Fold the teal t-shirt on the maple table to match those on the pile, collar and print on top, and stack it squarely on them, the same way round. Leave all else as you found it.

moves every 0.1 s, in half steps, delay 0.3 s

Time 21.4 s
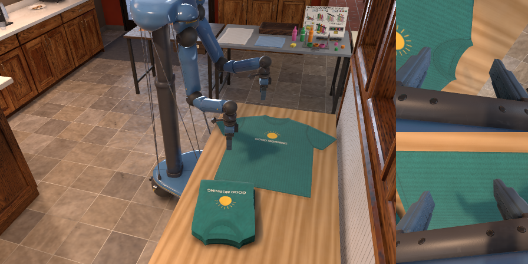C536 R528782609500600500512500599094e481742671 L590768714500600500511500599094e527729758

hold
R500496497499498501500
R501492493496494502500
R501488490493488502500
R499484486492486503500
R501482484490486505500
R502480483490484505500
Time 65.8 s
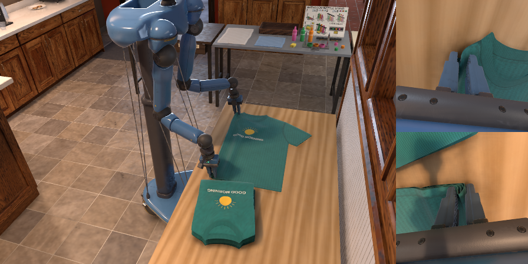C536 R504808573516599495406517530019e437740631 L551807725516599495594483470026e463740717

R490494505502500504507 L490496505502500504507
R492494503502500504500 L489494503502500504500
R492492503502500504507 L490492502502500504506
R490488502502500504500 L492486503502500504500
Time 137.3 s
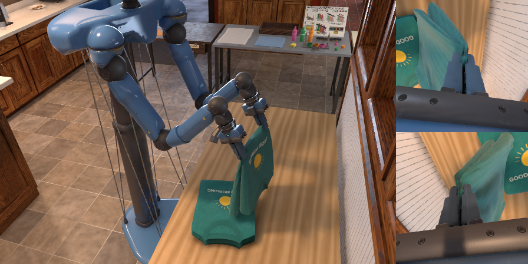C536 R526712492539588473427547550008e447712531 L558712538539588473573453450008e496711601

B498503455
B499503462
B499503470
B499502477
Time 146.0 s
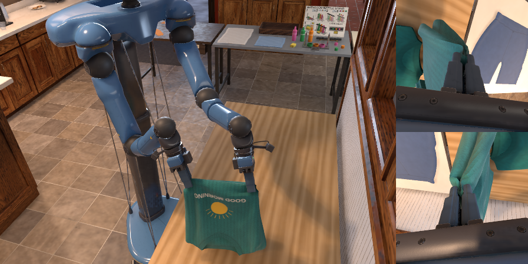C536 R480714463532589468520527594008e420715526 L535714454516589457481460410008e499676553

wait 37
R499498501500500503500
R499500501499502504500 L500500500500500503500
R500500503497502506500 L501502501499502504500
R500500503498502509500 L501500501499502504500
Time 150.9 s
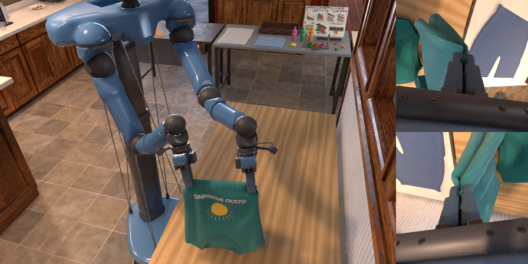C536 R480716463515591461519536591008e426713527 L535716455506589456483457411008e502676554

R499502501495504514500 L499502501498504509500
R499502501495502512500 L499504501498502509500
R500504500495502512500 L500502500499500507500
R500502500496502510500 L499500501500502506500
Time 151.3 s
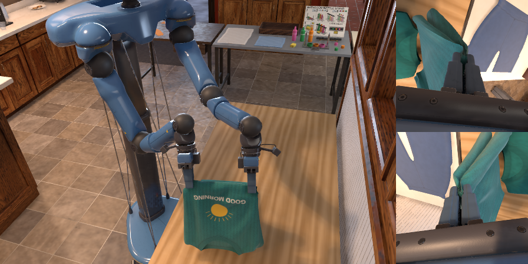C536 R480717463502590457516542589008e429712528 L535716455499589454484455412008e504674554

R499500501496502507500 L500498503499502504500
R499500501 L500500503
R501500501499502501500
hold
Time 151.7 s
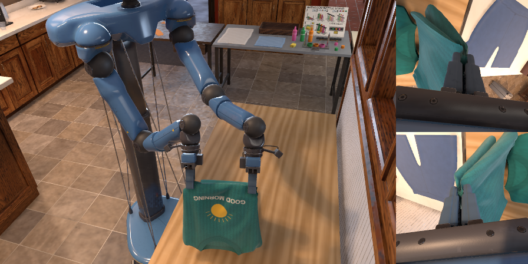C536 R480717463494589454514546588008e431711529 L535717455494589454486454413008e506673555

hold
hold
hold
hold
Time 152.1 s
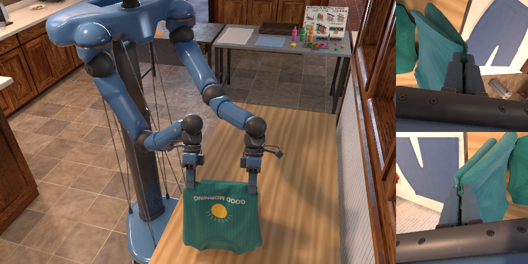C536 R480718463493588453514547587008e431711529 L535717455493588454486453413008e506674555

hold
hold
hold
hold
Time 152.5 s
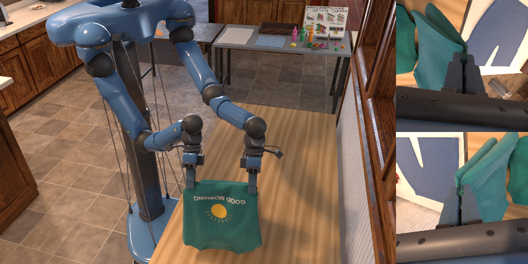C536 R480718463493588453514547587008e431711529 L535717455493588454486453413008e506674555

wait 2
R499504504 L500504503
R498510509 L500512506
R499514510 L500516508
R500516511 L500516511
R502518513501500501500 L501516514
R502518515 L502516515
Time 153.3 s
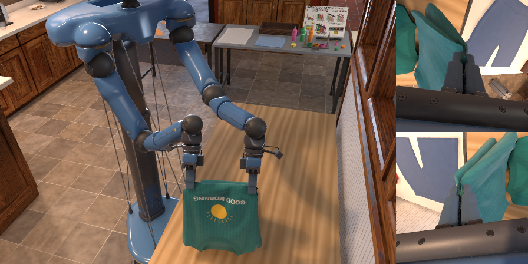C536 R480719464493588453514547587008e430712530 L535719456493588454486453413008e506675555

R502518518 L502520518
R502518521 L504518520
R502518524 L505518524501500501500
R503518527501500499500 L504518528
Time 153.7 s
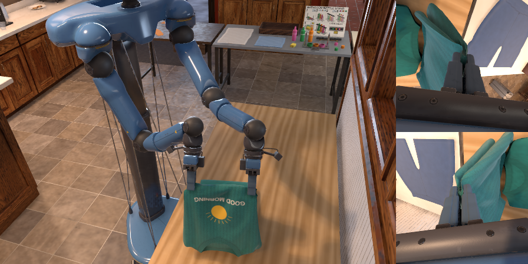C536 R480723467492588454514547587008e428714533 L535723459493588454486453413008e505680558

R504518528 L503520530503500500500
R504520531503500500500 L504520531
R504520531 L504520531501500499500
R504522531 L504522531
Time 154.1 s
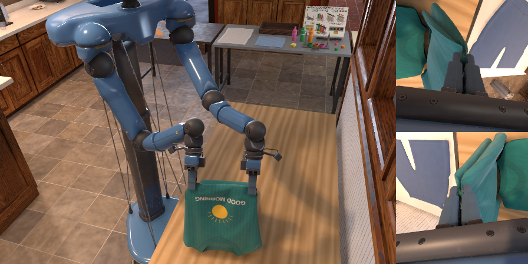C536 R481728473493589455514546588008e426716536 L536728464493589454486454412008e505686562

R504522534503500500500 L506522532503500500500
R504522534 L504522534
R504524534503500500500 L504524534503502500500
R504524534 L504524534
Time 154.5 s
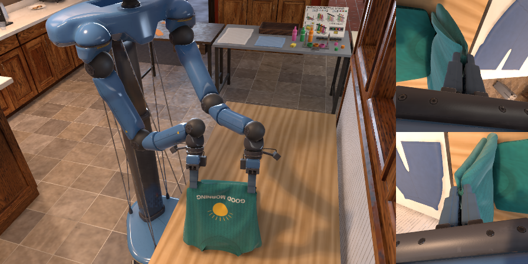C536 R482733480493589456514545588008e424717540 L538733471493589456486455412008e504693568

R506524535503500500500 L506522532503500500500
R504524534504500498500 L506524535504500498500
R506524532 L504524534504500498500
R504524531503500500500 L503524532
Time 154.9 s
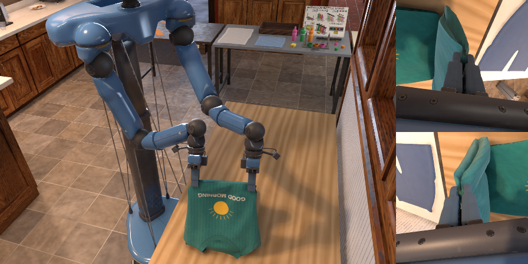C536 R484738487493590458514543589008e422719543 L539738478493590457486457411008e504698573

R503524532503500500500 L504524531503500500500
R504522531504500498500 L506524529503500500500
R506522529 L506524529503500500500
R504522528503502500500 L503522530503500500500
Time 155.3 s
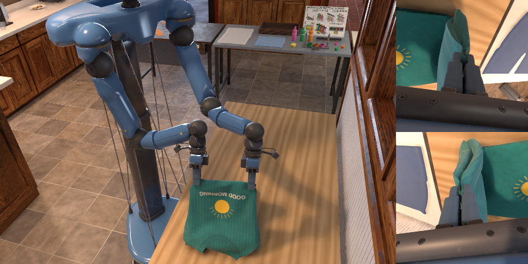C536 R485744494493591460514541590008e419720546 L540744486494591460485459410008e503702578

R503522527503500500500 L504522528504500498500
R504522528504500498500 L505522527504500498500
R504520525 L502520524503500500500
R504518522503500500500 L504516522503500500500
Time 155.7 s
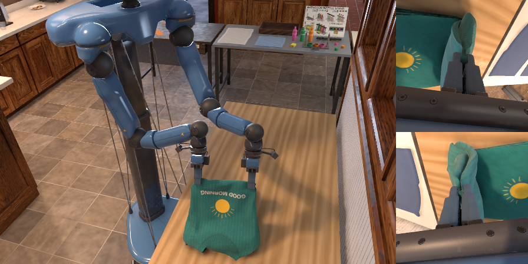C536 R486749501493592462515539591008e418721548 L541749492494592462486461409008e502706582

R502516521503500500500 L502516521503500500500
R501516520503500500500 L501516520503500500500
R501514517 L502514518503500500500
R502512515501500499500 L502512515
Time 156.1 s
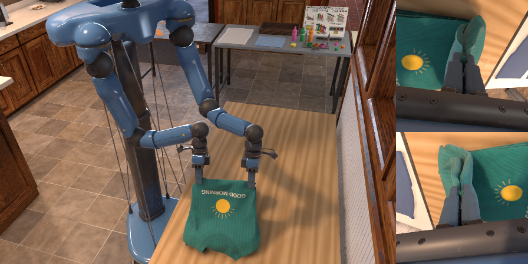C536 R487754506494593464515536592008e417721550 L542754497495593464486463408008e501708585

R503510514 L501512514503500500500
R502508513503500500500 L502510513
hold
R499502501
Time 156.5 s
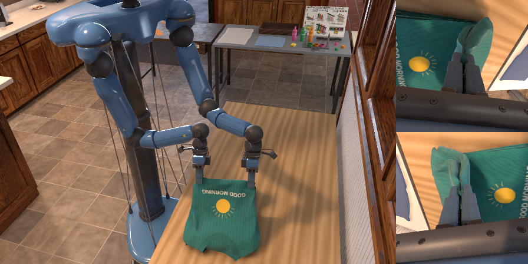C536 R487757510494594465515535592008e416722551 L542757501494594465486465407008e500710587

R500500500
hold
hold
hold
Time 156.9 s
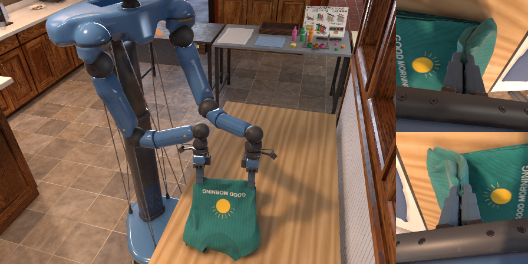C536 R487758511494594466514534593008e416722551 L543758502495594466486466407008e500710588

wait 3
R499502504 L500502506
R500506508 L500506508
R502508510 L500508511
R502508513501500499500 L502508513501500499500
R502510515 L502510513
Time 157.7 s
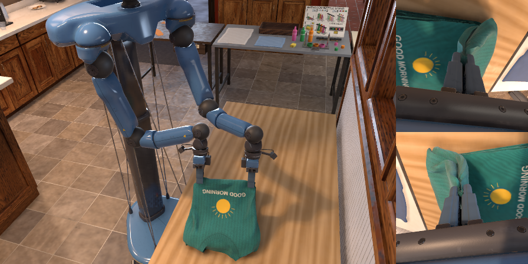C536 R487759512494594466514534593008e415722551 L543759503495594466486466407008e500710588

R502512515 L502512515
R501514517 L502514518503502500500
R501514520503502500500 L502514518
R502516521 L502516521
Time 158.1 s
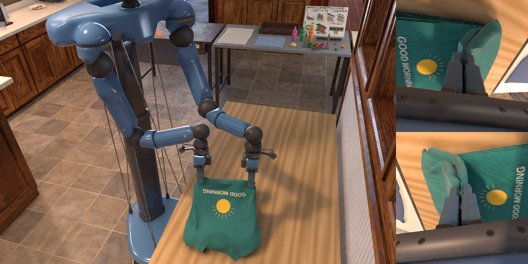C536 R488761515495594467515534593008e415722552 L543761506495594467485466407008e499712591

R504518522503500500500 L504518522
R502518524 L504518522503500500500
R502520524 L502520524
R504522525 L503522527
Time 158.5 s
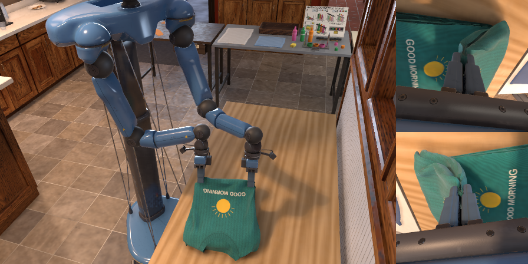C536 R489765519495595468515532593008e414722553 L544765511495594468485467407008e499713593

R504520525501500499500 L504520528
R504520528 L504520528
R504522528503500500500 L504522528501500499500
R504524528 L505524527
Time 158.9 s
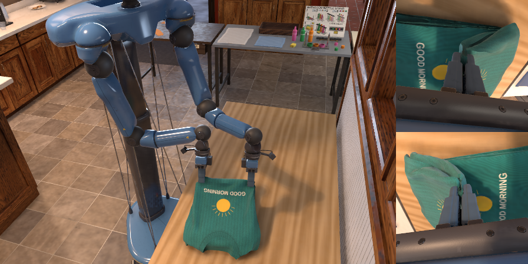C536 R490770525495595469515532594008e414722554 L545770516495595469485468406008e498715597

R504524528 L504524528
R504524528 L504524528
R504524528 L504524528
R505522527 L504524528
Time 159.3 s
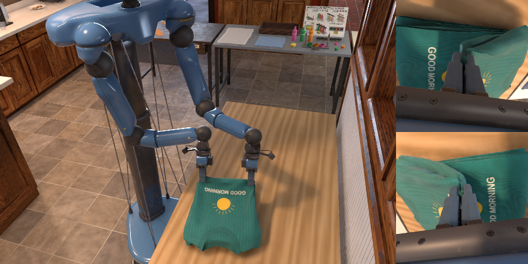C536 R490775531495595470515531594008e414722555 L546775522495595469485469406008e496717601

R504522528 L503524527
R503524527 L503524527
R504524525 L504522525
R504522525 L505520524
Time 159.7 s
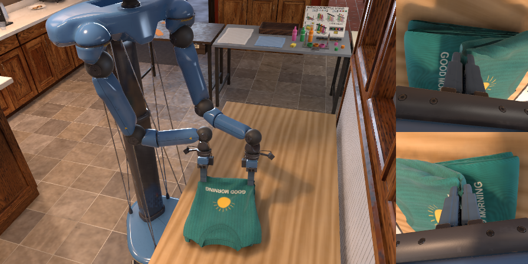C536 R491781537495595470515531594008e415722557 L547781528495595469485469406008e495719605

R504520525 L502520524
R504518522 L502520524
R504516522 L504518522
R502516521 L502516521
